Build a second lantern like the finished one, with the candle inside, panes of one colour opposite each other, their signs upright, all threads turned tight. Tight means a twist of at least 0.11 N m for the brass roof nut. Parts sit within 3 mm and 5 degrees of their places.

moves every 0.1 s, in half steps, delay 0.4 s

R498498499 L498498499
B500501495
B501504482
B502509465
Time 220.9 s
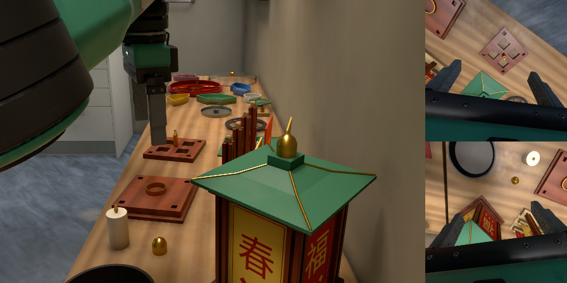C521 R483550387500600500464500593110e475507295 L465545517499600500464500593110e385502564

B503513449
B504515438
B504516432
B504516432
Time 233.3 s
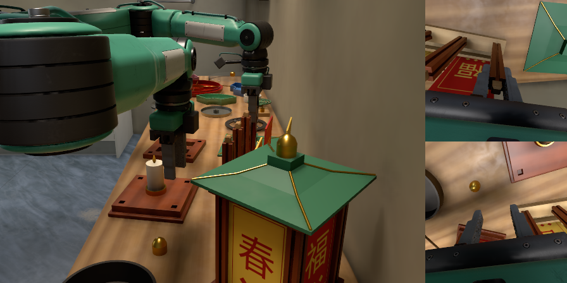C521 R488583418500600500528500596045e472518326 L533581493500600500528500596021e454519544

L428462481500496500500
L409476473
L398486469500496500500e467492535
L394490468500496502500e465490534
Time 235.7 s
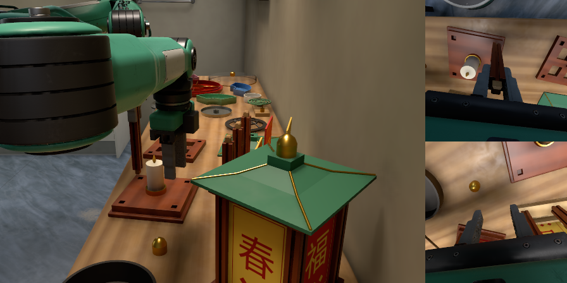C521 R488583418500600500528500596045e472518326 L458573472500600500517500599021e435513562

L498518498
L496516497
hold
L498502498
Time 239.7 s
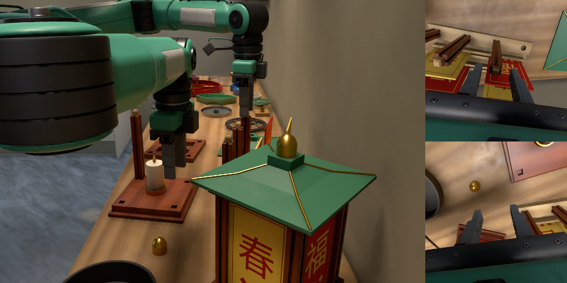C521 R488583418500600500528500596045e472518326 L526574472500600500528500596045e459514537

hold
L498500500
hold
hold
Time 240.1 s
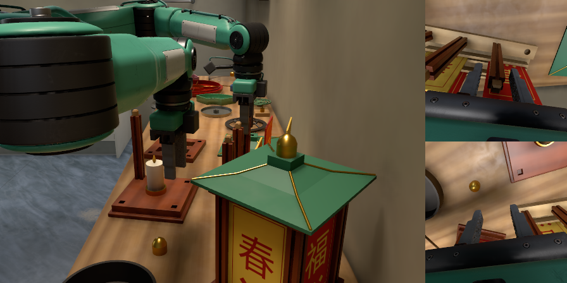C521 R488583418500600500528500596045e472518326 L526582472500600500528500596024e459518537

L498500500500500500492
hold
hold
L496470497
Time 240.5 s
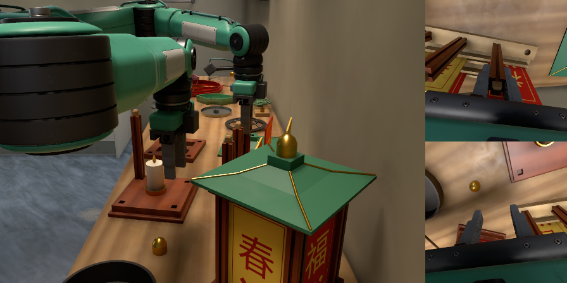C521 R488583418500600500528500596045e472518326 L526582472500600500528500596021e459518537

L490444498
L469430494500498498500
L439442491500494500500
L409458485500492500500e474476532
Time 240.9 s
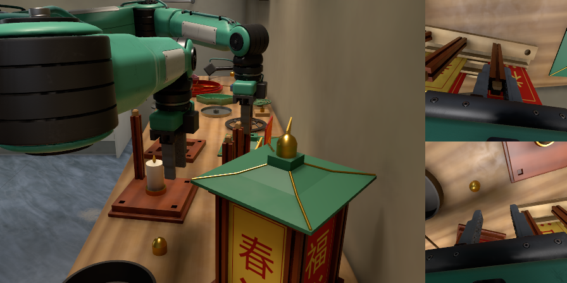C521 R488583418500600500528500596045e472518326 L526580472500600500528500596021e459517537

L393478485500490502500e472482533
L387490483500490502500e472492533
L389498482500490502500e474498530
L405508485e482504521
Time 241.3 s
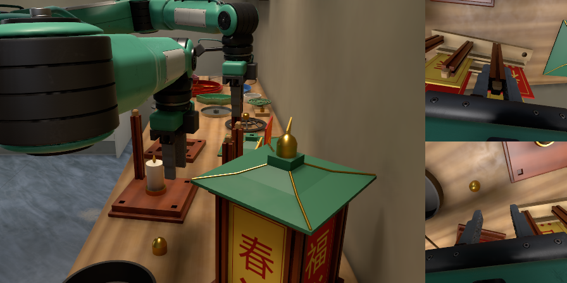C521 R488583418500600500528500596045e472518326 L516569470501600500525500597021e455512542

L427518489500494502500e487508516
L459526492
L485528495
L496518497
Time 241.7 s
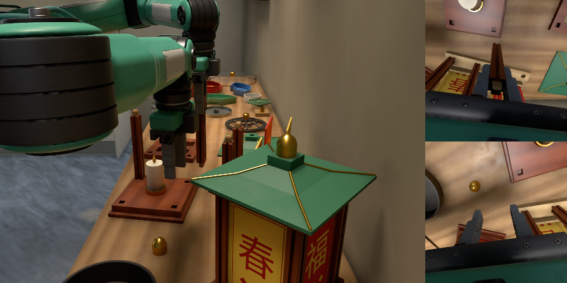C521 R488583418500600500528500596045e472518326 L494568467501600500519500598021e449510549

hold
hold
hold
L500508498
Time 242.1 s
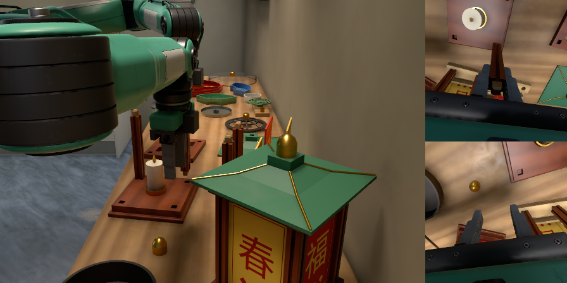C521 R489583418500600500528500596045e472518326 L489573466500600500517500599021e448513550

L502518498
L500520498
L498516498
L498514500
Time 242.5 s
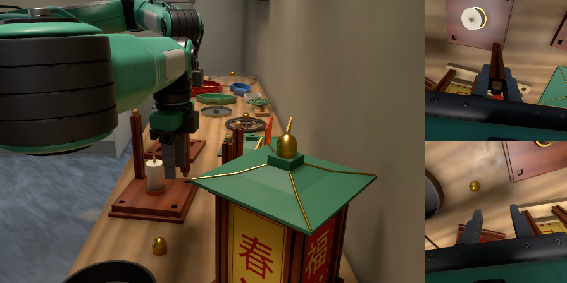C521 R488583418500600500528500596045e472518326 L489574466500600500517500599021e448513550

L498514500
L498514500
L498512498
hold
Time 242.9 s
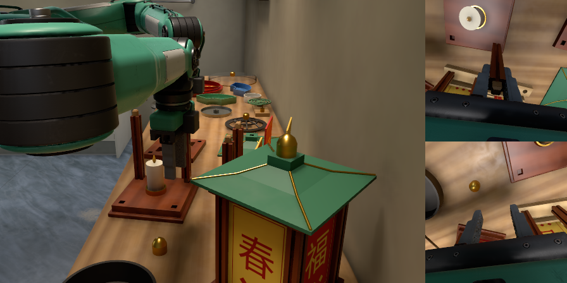C521 R488583418500600500528500596045e472518326 L490578466500600500517500599021e449515550

hold
hold
L498500500500500500519
hold
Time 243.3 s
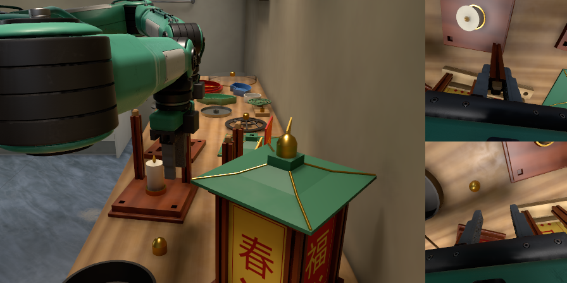C521 R488583418500600500528500596045e472518326 L490580466500600500517500599021e449516550

hold
hold
R508486503 L496482497
R525464511 L496454497
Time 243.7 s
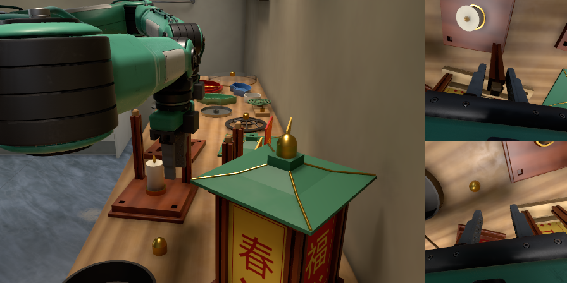C521 R488583418500600500528500596045e472518326 L490581466500600500517500599040e449516550

R543440520 L498424500e496464499
R558422529 L498404502500502500500e494454497
R567414533 L505400505500510500500e495454495
R571418533 L514416511500522500500
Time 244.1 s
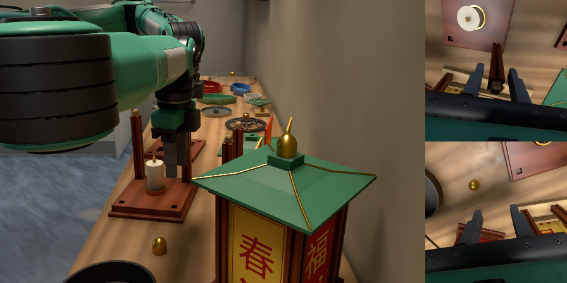C521 R491580419500600500528500596045e472517328 L489577466500600500517500599040e449515550

R570442531 L527446517500536500494
R562480528 L538482525500550500500
R545512520 L545512531502558498500
R523526510 L549530533502562498500
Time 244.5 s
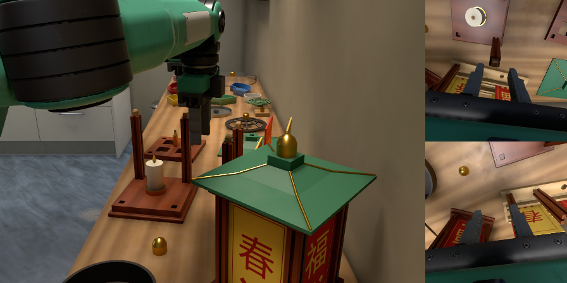C521 R505564425500600500528500596045e474509337 L491558468500600500524500597040e447506550

R504524501 L549534533500564498500
L549534533500568500500e507520497
L550528536500570498500
L552524536502568498500
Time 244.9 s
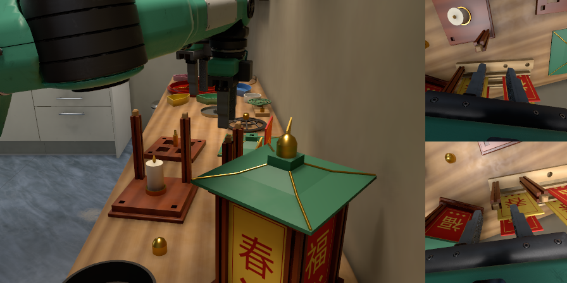C521 R515564430500600500528500596045e475510345 L500559474500600500559500580034e447509551

L552518536502568498500
L553514534500570498500
R498498498 L551510534500570498500e512508488
L548510535500566498500e517506483
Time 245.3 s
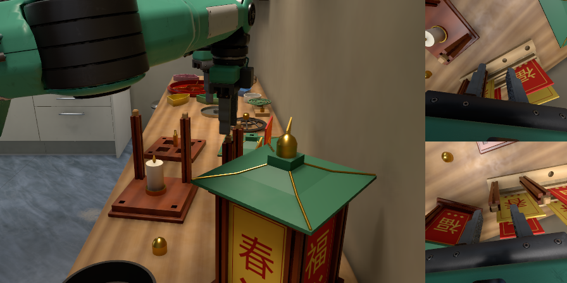C521 R514566430500600500528500596045e475511345 L511565482500600500590500543034e448513551

L543514530502558498500e515508484
L533524522502546500500
L520528514500530498500
L509530506500514498500
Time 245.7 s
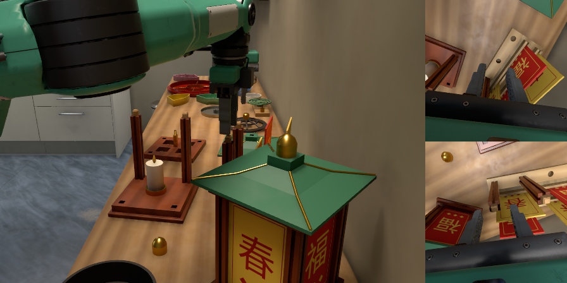C521 R515566430500600500528500596045e475511345 L523568489500600499600500496034e450515549

L500522500
L498508498
hold
hold
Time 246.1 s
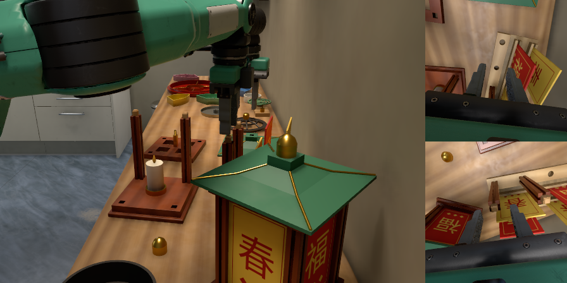C521 R515566430500600500528500596045e475510345 L528575493500600500596500472034e451518548

hold
R499522494
R501546492
R501564492
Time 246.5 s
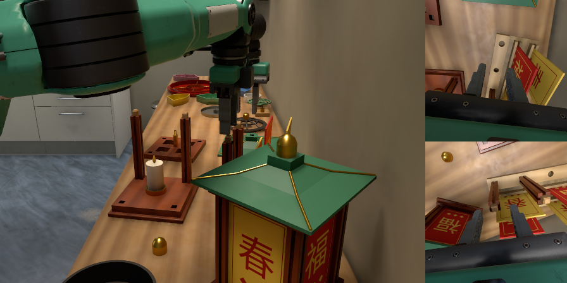C521 R514566430500600500528500596045e475510345 L528576493500600500596500472034e451519548

R499564496
R498550498
R496530497502500500468
R498514498
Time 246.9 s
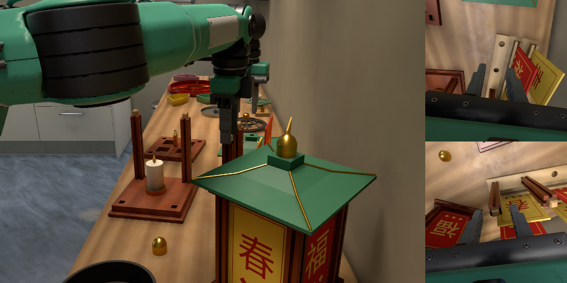C521 R515574429500600500528500596045e476515344 L528576493500600500596500472034e451519548

hold
R498500498
hold
R498502498500500500491
